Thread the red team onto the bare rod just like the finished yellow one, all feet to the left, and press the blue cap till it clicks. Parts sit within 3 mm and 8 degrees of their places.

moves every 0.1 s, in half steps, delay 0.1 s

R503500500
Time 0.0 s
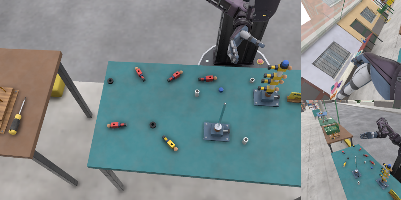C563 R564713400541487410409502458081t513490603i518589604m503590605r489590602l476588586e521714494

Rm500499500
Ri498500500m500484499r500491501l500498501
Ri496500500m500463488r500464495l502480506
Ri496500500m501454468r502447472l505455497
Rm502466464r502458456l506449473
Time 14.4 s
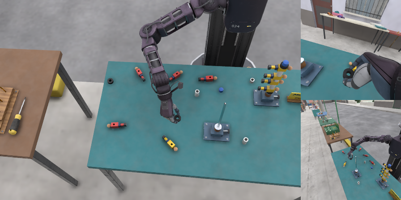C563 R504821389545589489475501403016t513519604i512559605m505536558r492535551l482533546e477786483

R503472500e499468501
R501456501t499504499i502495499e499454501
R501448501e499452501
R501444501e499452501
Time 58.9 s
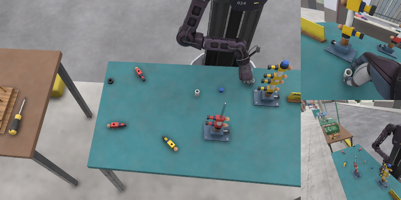C563 R601845447539592497492500400009t513524605i513555606m505536562r492534555l482532550e520800489

Rt500503499i501495498m500500499r500500499l500501499
Rm500500498r500500497l500500498
Rt500506499i500496499m500500497
R500486497l501500498
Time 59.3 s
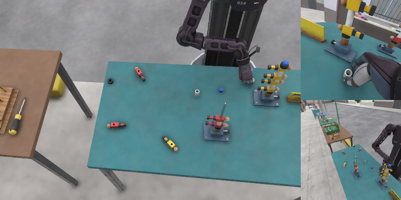C563 R601845447539592497492500400009t513523604i513553605m505536561r492534554l482533549e520800489

R496464496m500500498r500501498e491492484
R481442482
R459430462500498497500
R436430442t501504499m500500499l500501499
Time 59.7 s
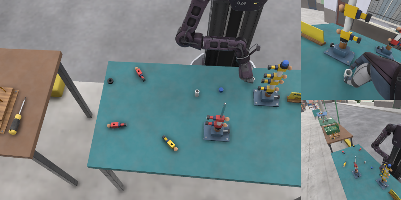C563 R600839446539592497492500400008t513524604i513553605m505536559r492535552l483533547e518798487

R422436430500498497500
R416440427500498497500e422432466
R418442429e423426470
R418440432
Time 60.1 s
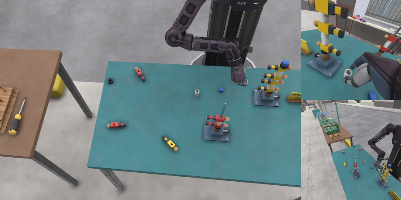C563 R586826434541591497493500400008t513524604i513553605m505536558r492535551l482534546e505788481

R418436435
R420430438500502500500
R424424442
R431418444500504503500
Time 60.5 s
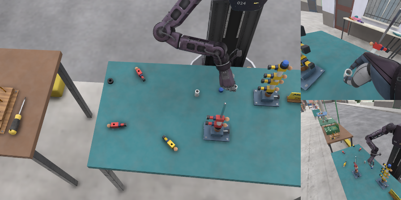C563 R568813420542591497493500400008t513524604i513553605m505536558r492535551l482534546e490771477

R436412442
R441408440500504506500t499504499
R444408437
R449410433500502503500e487440477
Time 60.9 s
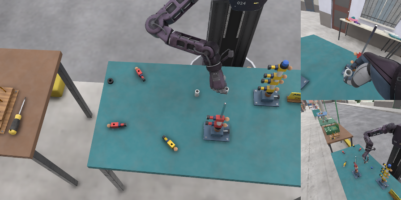C563 R557798411540591496491500400008t513524604i513553605m505536558r492535551l482534546e486762475

R452410430e492444474
R456410426e501450469
R460412425500502500500
R467416427
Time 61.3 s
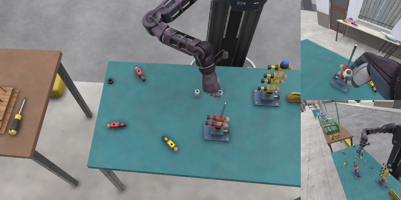C563 R547781397539592496491500400008t512524604i513553605m505536558r492535551l482534546e484751470

R477424434
R491436446
R504454461
R512472478
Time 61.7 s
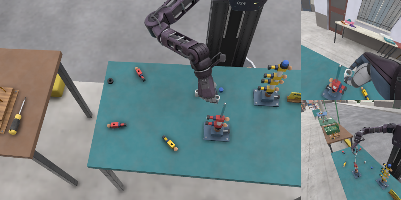C563 R542767384539592496490500401008t512524604i513553605m505536558r492535551l482534546e488745462

R510488490
hold
hold
hold
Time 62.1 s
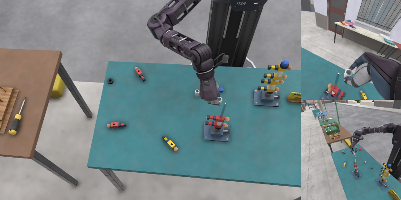C563 R543763381539592496490500401008t512524604i513553605m505536558r492535551l482534546e490744459

hold
R503498503
R504498502
R514498501
R526500498
R534504498
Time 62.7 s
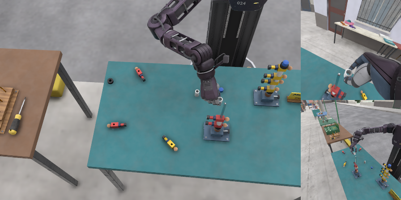C563 R545763381539592496490500401008t512524604i513553605m505536558r492535551l482534546e491744458

R534508498
R524512500
R513514499
R506516500
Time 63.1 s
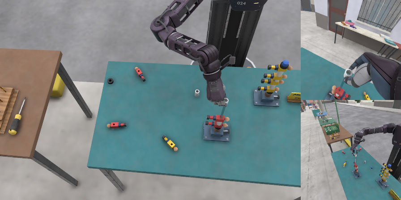C563 R550765380539592496490500401008t512524604i513553605m505536558r492535551l482534546e494745456

R501518501
R503524503
R501536501
R501564501
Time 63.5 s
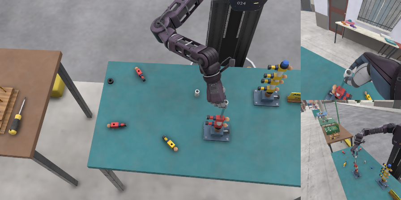C563 R550769380539592496490500401008t512524604i513553605m505536558r492535551l482534546e494747456

R501590501e499536514
R501610501e501542516
R501614501
R503598503
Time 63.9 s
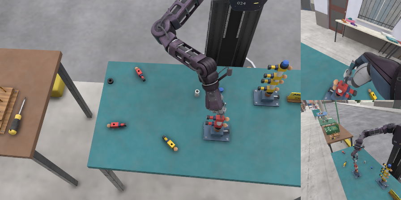C563 R550789380539592496490500401008t512524604i513553605m505536558r492535551l482534546e494755459

R503572503
R501544501
R501526501
R503510500
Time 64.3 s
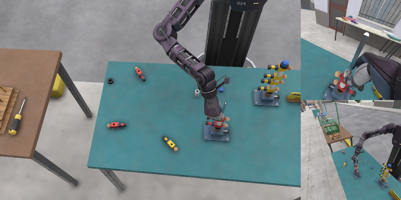C563 R550800380539592496490500401008t512524604i513553605m505536558r492535551l482534546e495760461

hold
hold
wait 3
R503498503
hold
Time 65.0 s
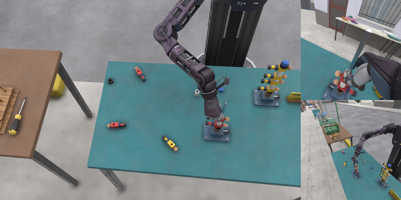C563 R550800380539592496490500401008t512524604i513553605m505536558r492535551l482534546e495760460

Rt501505499
hold
hold
R503496503t500502500i500498500
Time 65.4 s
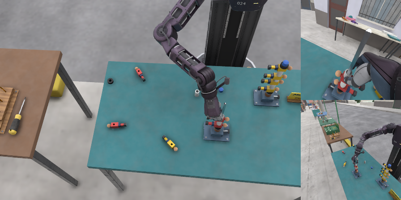C563 R550800380539592496490500401008t512524604i513553605m505536558r492535551l482534546e495760461

R503494503t499500500i500499500
Rt500498500i500502500
Rt500496500i500504500
Rt500494500i500507500m500500501r500500501l500500501
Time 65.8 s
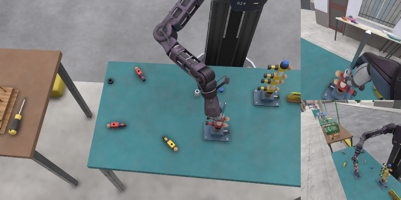C563 R550800380539592496490500401011t512522604i513554605m505536558r492535551l482534546e495760461

Rt500496500m500500502r500500502
Rm500499503l500500501
Rm500500502r500500502l500500501
R490494501t501495500i500505500m500500502l500500501
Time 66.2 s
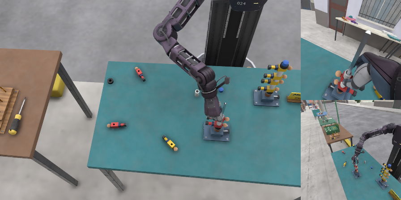C563 R550800380539592496490500401018t512518604i513561605m505536560r492535553l482534548e495760461

R469486504l500500501
R440486509500508500500t500496500m500501502r500499501l500500501
R419496515499518499500
R409514522499530499500
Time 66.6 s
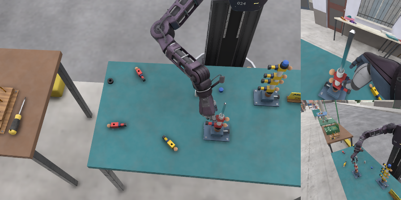C563 R540798381539592494485500401025t513513604i513565605m505537562r492534555l482534549e490758465

R411532528500536500500r500500501
R425544531501536501500
R438550530503532503500
R457540524501522504500e488504525
